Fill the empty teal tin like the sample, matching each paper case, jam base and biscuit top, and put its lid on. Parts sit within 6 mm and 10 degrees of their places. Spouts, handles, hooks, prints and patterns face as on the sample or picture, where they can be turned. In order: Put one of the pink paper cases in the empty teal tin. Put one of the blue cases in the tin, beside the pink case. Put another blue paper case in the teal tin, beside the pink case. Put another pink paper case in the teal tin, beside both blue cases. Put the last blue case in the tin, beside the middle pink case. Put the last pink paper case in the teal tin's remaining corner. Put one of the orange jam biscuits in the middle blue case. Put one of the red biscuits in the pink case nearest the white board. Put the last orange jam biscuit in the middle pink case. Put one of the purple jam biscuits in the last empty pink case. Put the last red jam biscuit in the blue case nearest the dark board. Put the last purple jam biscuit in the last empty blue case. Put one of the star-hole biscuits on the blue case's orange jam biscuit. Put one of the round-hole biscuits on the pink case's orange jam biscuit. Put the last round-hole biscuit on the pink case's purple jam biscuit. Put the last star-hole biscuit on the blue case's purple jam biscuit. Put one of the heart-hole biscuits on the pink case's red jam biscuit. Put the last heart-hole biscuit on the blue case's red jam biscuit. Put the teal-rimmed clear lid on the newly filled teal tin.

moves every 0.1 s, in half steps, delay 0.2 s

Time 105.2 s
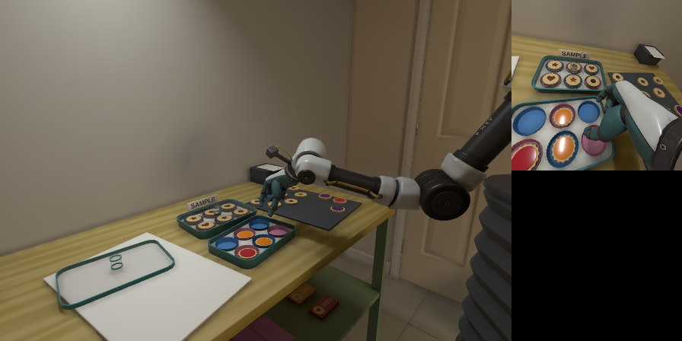C516 R513583447466593489468500595039t515510625i515584625m506544574r490540566l479539559e610559400

R601496551506504481500
R599496550506506483500
R599496550506506483500
R600496549504504482500
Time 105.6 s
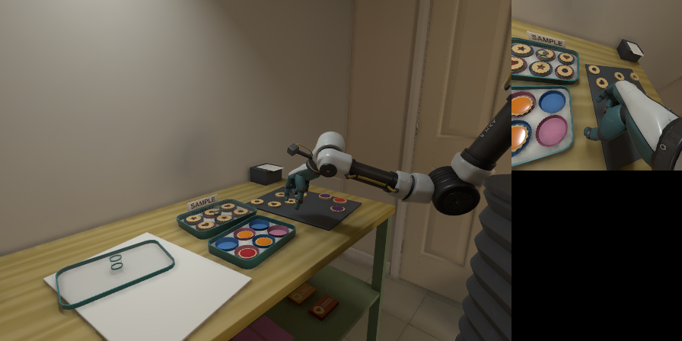C516 R534583458478597493471500596039t515510625i515584625m506544574r490540566l479539560e625560412

R600496549504504482500
R598496548504504482500
R596504547504504482500
R593516549506504483500
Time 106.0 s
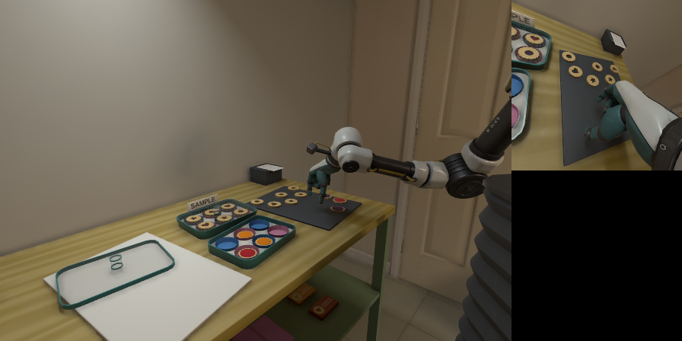C516 R555583469489599497474500597039t515510625i515584625m506544574r490540566l479539560e644553428

R576528538505504485500
R549538523501504490500
R524536510
R508522503501500498500
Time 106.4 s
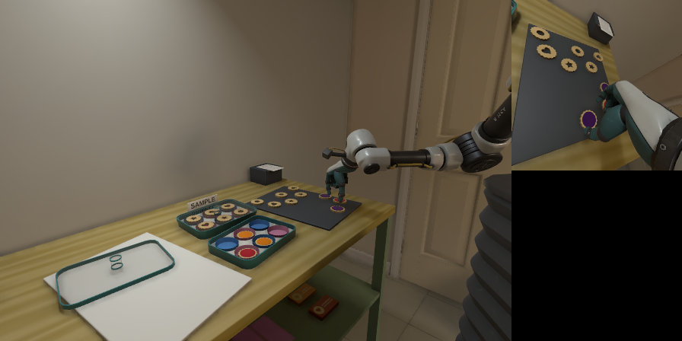C516 R571588477499600500477500597039t515510625i515584625m506544574r490540566l479539560e657542439

R500508500
hold
hold
hold
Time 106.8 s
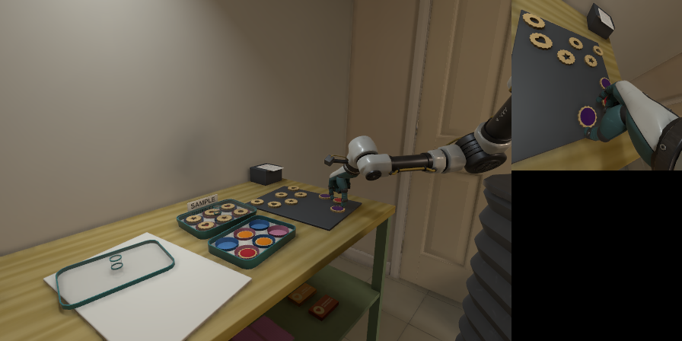C516 R572592478500600500477500597039t515510625i515584625m506544574r490540566l479539560e658543437

hold
hold
R497498497
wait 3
R499506497
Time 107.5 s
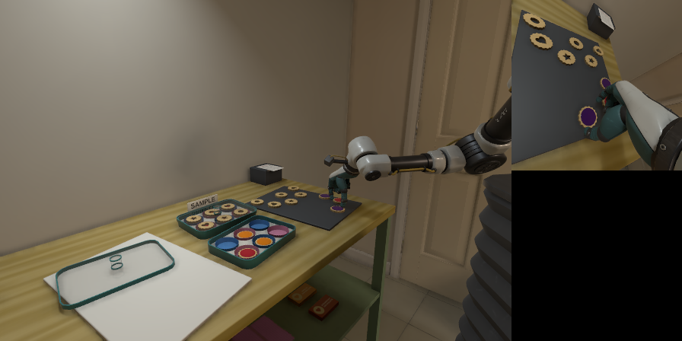C516 R572592478500600500477500597039t515510625i515584625m506544574r490540566l479539560e658544437

R499516497
R499524497
R499524497
R499518497
